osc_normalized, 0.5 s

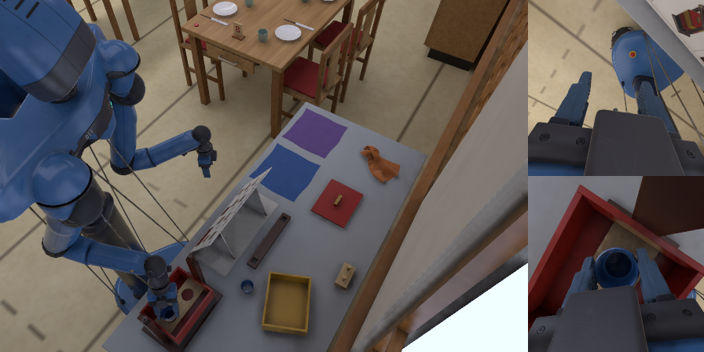R 214 -322 149, 10 -41 -91, -97 -23 0, 51. L 267 290 191, 0 0 -100, 1 -100 0, 60. Base. Camera 583 -676 1531, -4 58 -82, 100 7 0

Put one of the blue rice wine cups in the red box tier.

[0.000, 0.004, -0.047, 0.000, 0.000, 0.000, -0.03, 0.000, 0.000, 0.000, 0.000, 0.000, 0.000, -0.28, 0.000, 0.000, 0.000]
